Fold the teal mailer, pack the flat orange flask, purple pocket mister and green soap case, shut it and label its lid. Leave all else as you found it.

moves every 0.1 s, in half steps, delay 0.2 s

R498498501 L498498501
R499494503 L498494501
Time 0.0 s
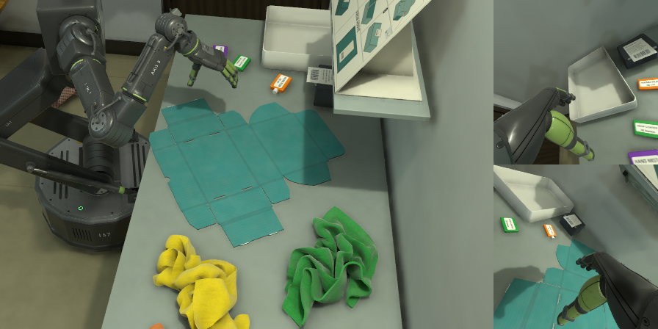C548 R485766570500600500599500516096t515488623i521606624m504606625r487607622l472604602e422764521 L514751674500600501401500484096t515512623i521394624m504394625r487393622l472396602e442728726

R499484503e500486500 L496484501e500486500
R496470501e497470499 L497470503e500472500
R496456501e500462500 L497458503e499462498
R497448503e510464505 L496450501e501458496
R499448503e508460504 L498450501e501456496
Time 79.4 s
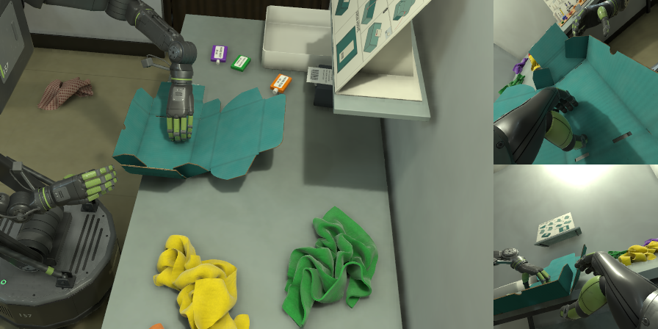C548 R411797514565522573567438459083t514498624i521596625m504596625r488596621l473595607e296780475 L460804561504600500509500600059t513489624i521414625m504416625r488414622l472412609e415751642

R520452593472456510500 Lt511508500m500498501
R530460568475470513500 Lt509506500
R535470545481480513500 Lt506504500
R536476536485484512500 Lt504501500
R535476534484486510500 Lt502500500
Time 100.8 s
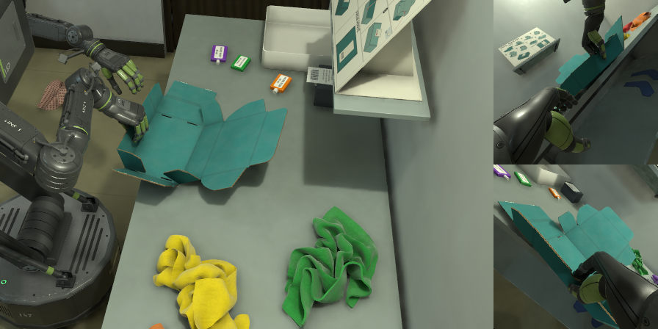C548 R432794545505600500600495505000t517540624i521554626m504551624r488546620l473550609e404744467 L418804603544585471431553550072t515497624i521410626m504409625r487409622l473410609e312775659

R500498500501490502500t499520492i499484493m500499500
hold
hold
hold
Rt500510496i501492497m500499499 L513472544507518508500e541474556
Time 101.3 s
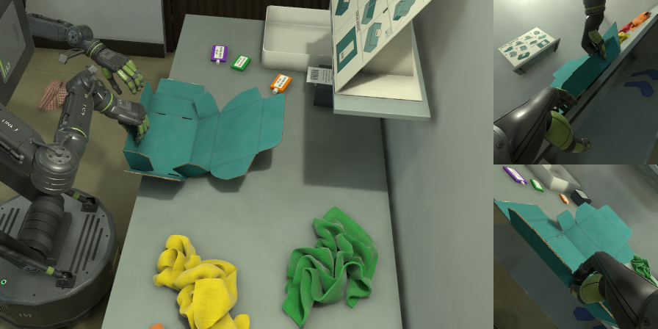C548 R432794545505600501599495516000t516540624i519554626m504551625r488546620l473550609e403742464 L418804603544585471431553550072t515497624i521410626m504409625r487409622l473410609e312775659

Rt501500500i501500500m500499500 L532444584516538516500e586444605
Rt500498500i500502500m500502500r500502500l500502500 L555430584519544519500e625430613
Rt500496500i499504500m500505500r500505500l500505500 L571432564519538519500
Rt499490499i499512500m500511500r499517501l500514500 L574446529516524516500
Rt499477500i500521500m500518501r499529502l500526500 L570462499512512511500
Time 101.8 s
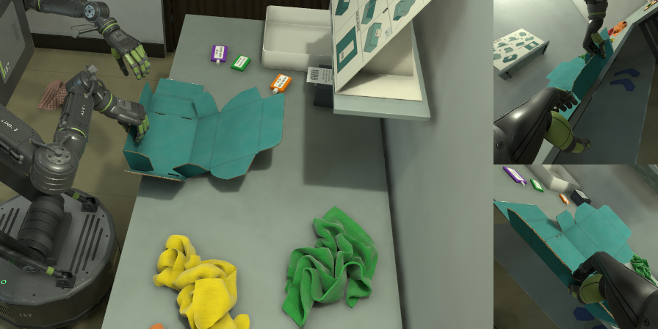C548 R432794545505600501599495516001t516538624i520556626m504552625r488547620l473551609e403742464 L424795616529591471440541569072t515497624i521410626m504409625r488409622l473410609e328766676

Rt499469500i501526500m500529501r500531502l500528501 L565470486511506507500
Rt500472501i501527500m500531501r501531501l499526499 L565472486507502508500e592500489
Rt500482500i501519499l501517497 L567474485505496513500e591534464
Ri501510499m500512499r500512499l501509497 L569478480502494518500e598548446
Rl500506498 L563482475500488525500e594536443
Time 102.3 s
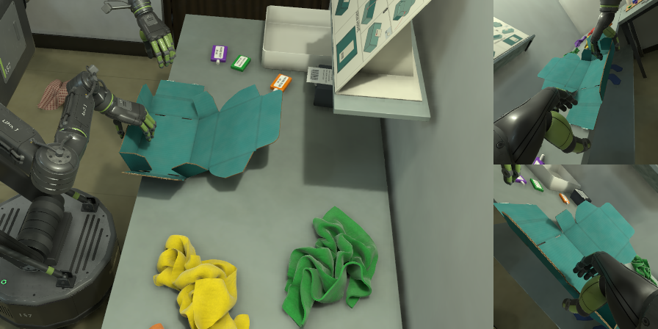C548 R432794545505600501599495516064t515506625i520586626m504584626r487585623l472586610e403742464 L443785619514597479446525580072t515497624i521410626m504409625r488409622l473410609e359755684

Rl499505498 L553488475495476534500e580518450
L541494477491468539500
L533502480489466542500
L531504480489464542500
L531504480489464542500
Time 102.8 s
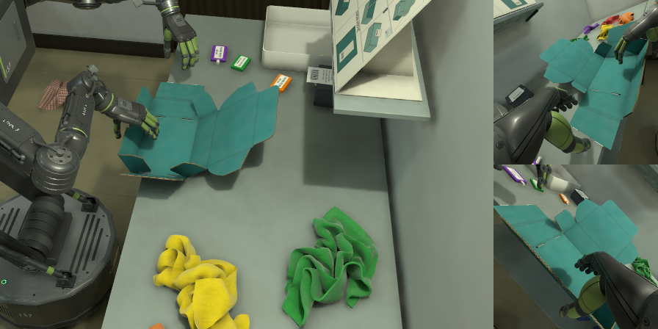C548 R433794545505600501599495516083t515498625i521596625m504596625r487597622l472597606e403742464 L458782613489597476429509570072t515497624i521410626m504409625r488409622l473410609e382763671

L529504481489464542500
L529506481489466542500
L529506481489466542500
L529506481489464542500
R501500496499504504500 L527508480489464542500
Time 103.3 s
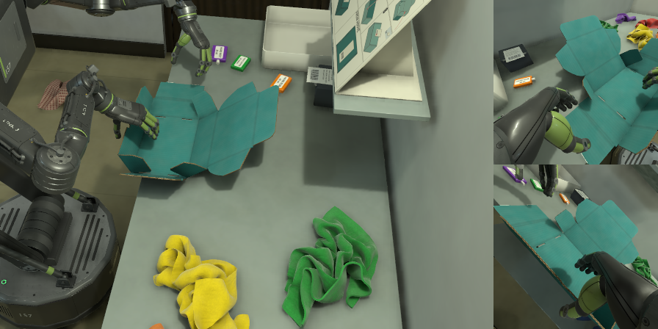C548 R433794545505600501599495516083t515498625i521596625m504596625r487597622l472597606e403742464 L466784608462583458412481543072t515497624i521410626m504409625r488409622l473410609e394763662

R510506492499512515500 L525508481489466542500
R517510488500520523500 L526506482489466542500
R519512487500522525500 L526508482489464542500
R519512487501520527500 L520506484492472532500
R519512487499520528500 L509500490497486516500
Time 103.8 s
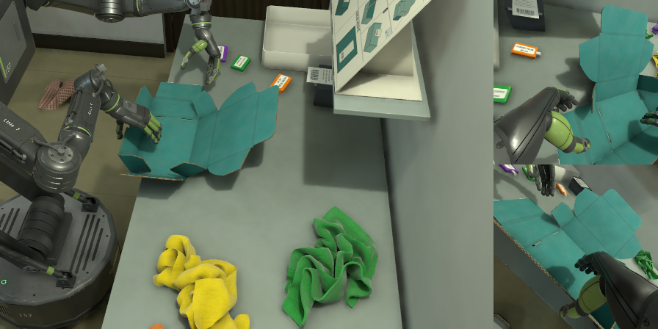C548 R434795543494600500600506507083t515498625i521596625m504596625r487597622l472597606e404742465 L473785602450558436416448518072t515497624i521410626m504409625r488409622l473410609e403761652

R515514488499518522500
R508518493500512513500 L498498501
R502522495500506506500t500502500
R501520497
R499518498
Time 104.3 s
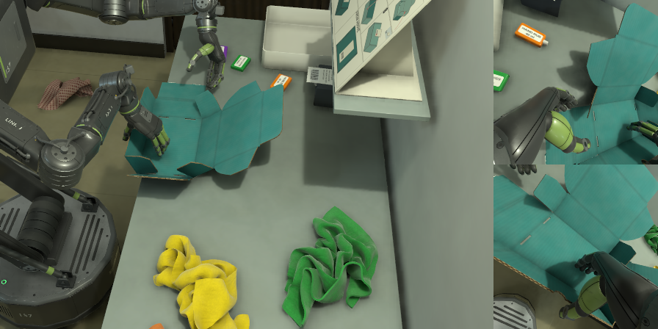C548 R438800541473596503596527491084t515496624i521596625m504596625r487597622l472597606e405743468 L476786599451548427424436509072t515497624i521410626m504409625r488409622l473410609e406761649

R497524497e499506503
R497528497t500502501i501503500e499506503
Rm500504501
Rt500503501i502506500
R492526496i502508499m500506500
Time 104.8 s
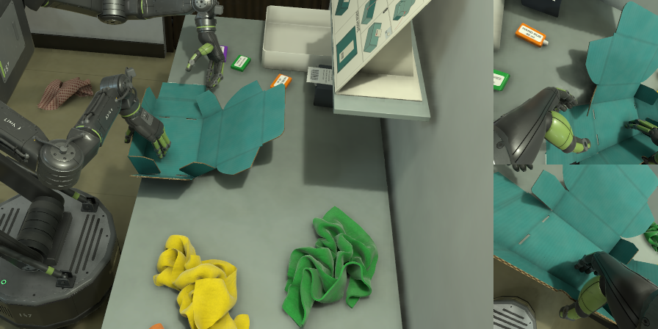C548 R439802541476597504596524490081t515497624i520592626m504593625r487597622l472597606e405743468 L476786600451548427423437509072t515497624i521410626m504409625r488409622l473410609e406760649

Ri502509499m500507500
Ri502510499
Ri503510499m500507501
Ri503511499m500507501 L504500501
Rt500501500i503511498m500507501
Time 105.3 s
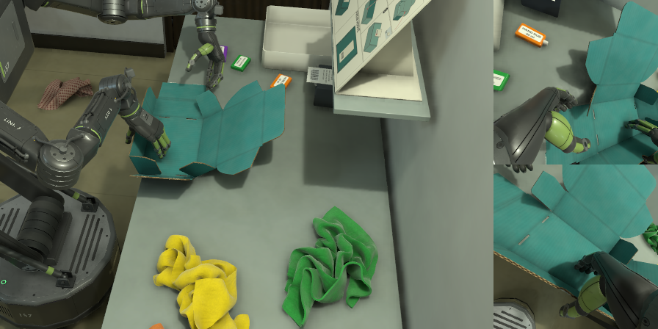C548 R439802541477597504597523489079t515498625i520592626m504594625r487597622l472597606e405743468 L476786599451548427423437509072t515497624i521410626m504409625r488409622l473410609e406760649

Rt500500499i503512497m500508500
Ri504513496
Ri504513497
Rt500499500i504514497m500509501
Rt500509500i501496500m500495501r500493500l500496502 L504502494
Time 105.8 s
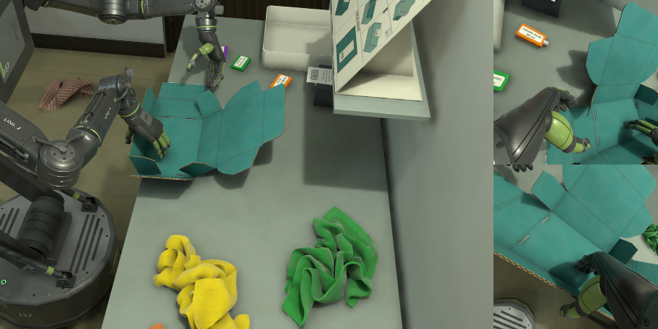C548 R439802541477597504597523489079t515499624i520593626m504594625r487597622l472597606e405743468 L476786600451548427423437509072t515497624i521410626m504409625r488409622l473410609e406760649

R497526497t500509501i500495501m500498501r500491500l500493503 L509512478498496501500
R499526496t501521500i499487501m500495500 L514522461500494500500
R495526498t501529498i499483501m500494500 L510522456500494500500
R492526496t502528496i499483501m500494500 L504514464500496500500
R490526497t502526493i500477498m500487499r500496500l500497500 L499506479
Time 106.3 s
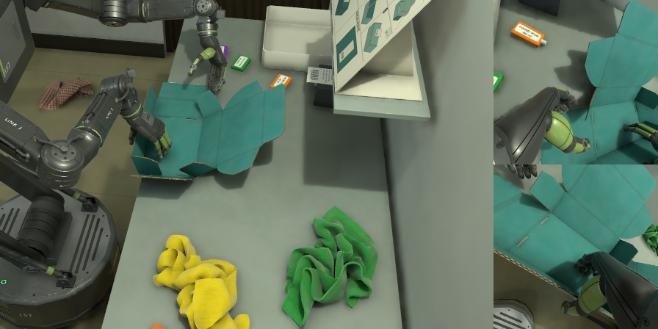C548 R440802541477597504597523489066t515509625i521591625m504589625r487589622l472591609e405743468 L478789595453548426423436508072t515497624i521410626m504409625r488409622l473410609e407761646

R488528496t501513496i500480498m500488499r500487500l500487500
R490526497t500506498i500486499m500493499r500487500l500488500
R497520497t500499501i500501501m500500501
R496518495t500496501i500506501m500503502
Rt500500501i500503501m500499502r500497500l500497500
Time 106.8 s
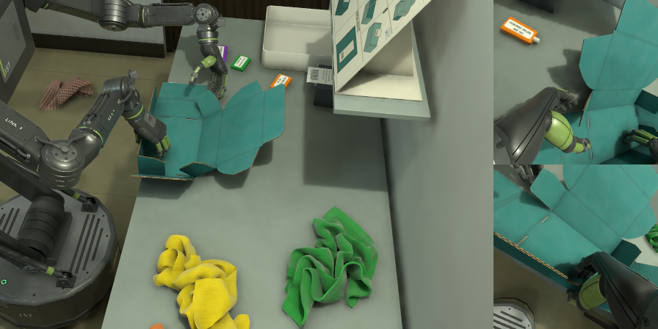C548 R441803541476597503596525490028t516529622i521569624m504574623r487578621l472578609e405744469 L479791591454548425423437507072t515497624i521410626m504409625r488409622l473410609e407763644

Rt499500500i500504502r500494500l500493500
Rt499500500
Rt500499500m500501502 L499498498
Rt500499500i500506501m500502502
Rt500499500 L497496497
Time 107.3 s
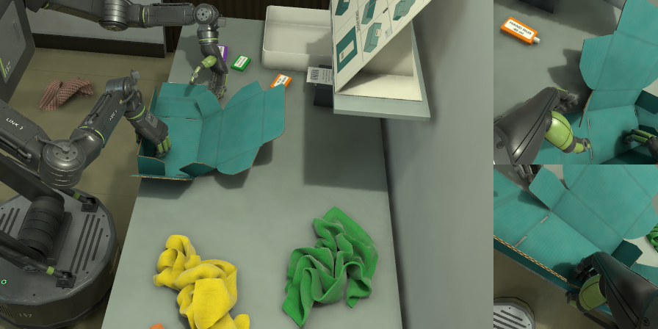C548 R442804541475597504596525490029t515524624i521566624m504571623r487569622l472571609e405744469 L479791591454548425423436507072t515497624i521410626m504409625r488409622l473410609e407763644

Ri500507502 L488488489
Rt500499500 L479480482
L475478477
L476478474
L479482471
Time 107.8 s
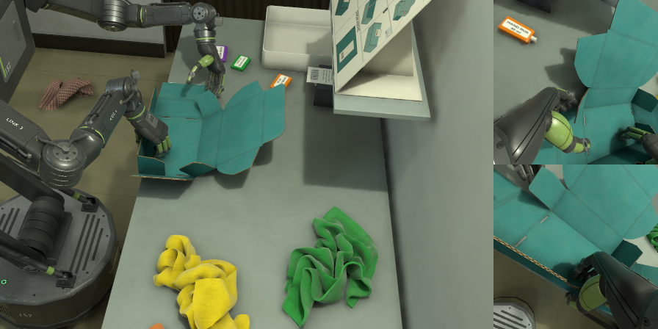C548 R442804541475597504596526490031t515522624i521566624m504571623r488568621l472570609e405744469 L476788588454548425423437506072t515497624i521410626m504409625r488409622l473410609e406764645

L482486468
L485488465
L489490468
L493492479i500501500
hold
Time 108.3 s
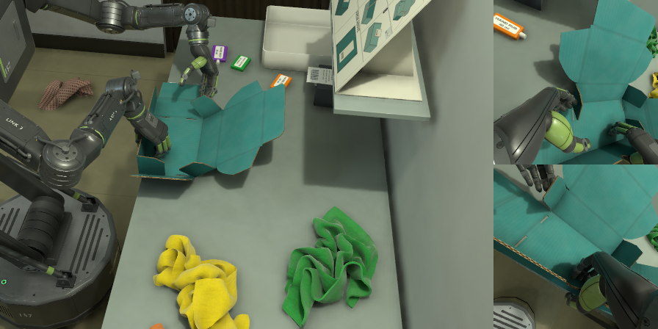C548 R442803541475597504596526490032t515522624i521566624m504571623r488568621l472570609e405744469 L472784580454548425423436506073t515497624i521409626m504409625r488409622l473410609e405766644

hold
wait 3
L497498497
hold
hold
L499498496
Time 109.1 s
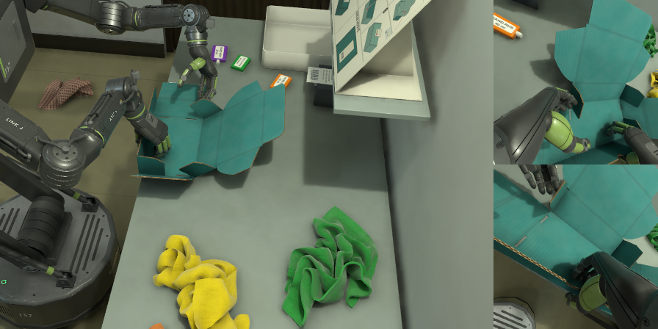C548 R442803541475597504596526490032t515522624i521566624m504571623r488568621l472570609e405744469 L471784579454548425423436507073t515497624i521409625m504409625r488409622l473410609e405766644

L498500484
L498500471
L500502464
L503506465
L505510466
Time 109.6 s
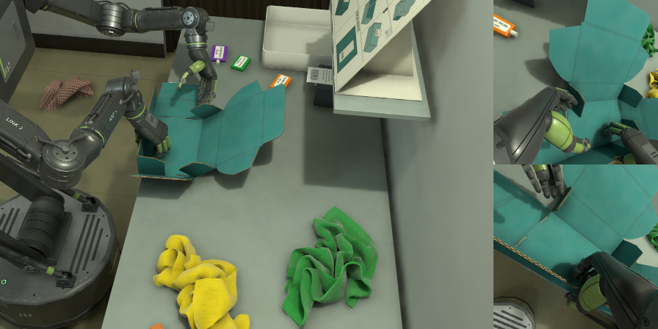C548 R442803541475597504596526490032t515522624i521566624m504571623r488568621l472570609e405744469 L471784575454548425423436507072t515497624i521410625m504409625r488409622l473410609e405767642

L508510469
L506504481
hold
Li500499499
hold
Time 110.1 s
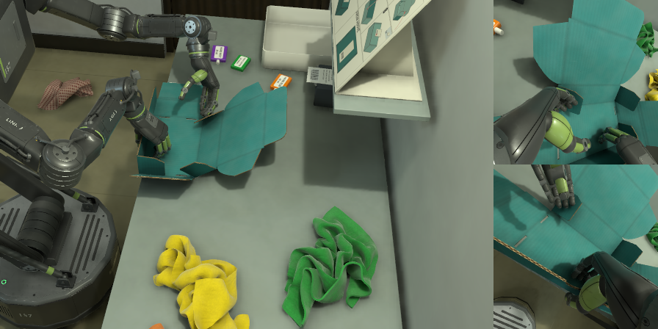C548 R442804541475597504596526490032t515522624i521566624m504571623r488568621l472570609e405744469 L473786568454548425423436507072t515497624i521410626m504409625r488409622l473410609e407767637

hold
Li500498500
L497498503
L491492518
L487486534i500499501
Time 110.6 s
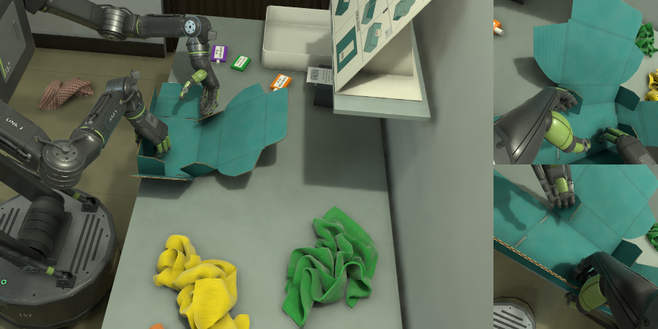C548 R442803541475597504596526490032t515522624i521566624m504571623r488568621l472570609e405744469 L473786568454548425423437507072t515497624i521409625m504409625r488409622l473410609e407767637

L490486544
L498492547
L504498547i500501500
L505498549
L480476558
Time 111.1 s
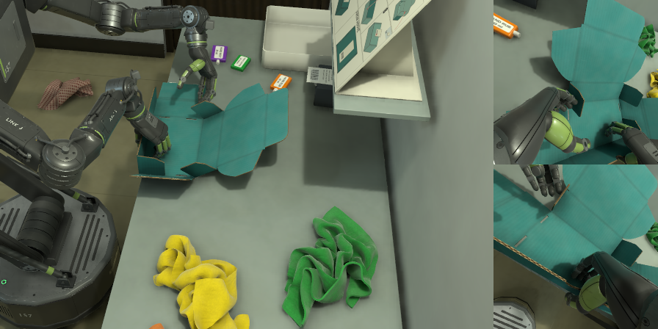C548 R442803541475597504596526490032t515522624i521566624m504571623r488568621l472570609e405744469 L471784579454548425423437506073t515497624i521408626m504409625r488409622l473410609e405767643

L454452567502504495500
Rm500503502 L447454555507516483500
L456470532510526469500
L470486511513532464500
L478496497514534461500
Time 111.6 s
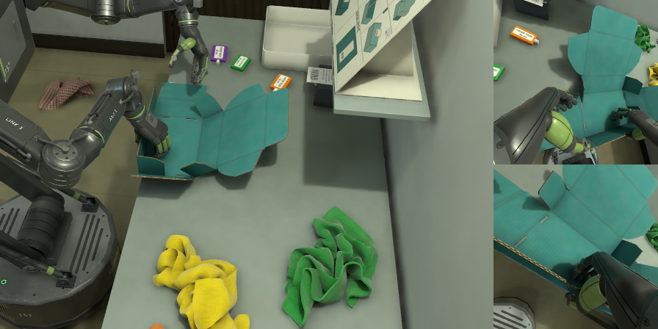C548 R442803541475597504596525490032t515522624i521566624m504571623r488568621l472570609e405744469 L463777594453555430418444510073t515497624i521409626m504409625r488409622l473410609e399765655

L482500491514534461500
L481500494514534461500
L481500494514534461500
L479502495514534461500
L479502495514532461500
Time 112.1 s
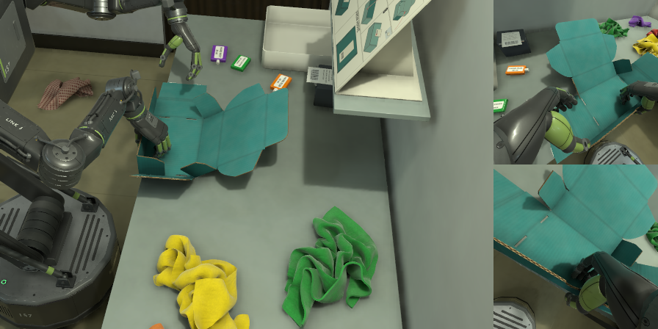C548 R442803541475597504596526490032t515521624i521566624m504571623r488568621l472570609e405744469 L457777595460579453409474533073t515497624i521409626m504409625r488409622l473410609e395765660

L479502495512532462500
L479502495512532462500
L479502495513534459500
L477504495513534459500
L473506497512532462500
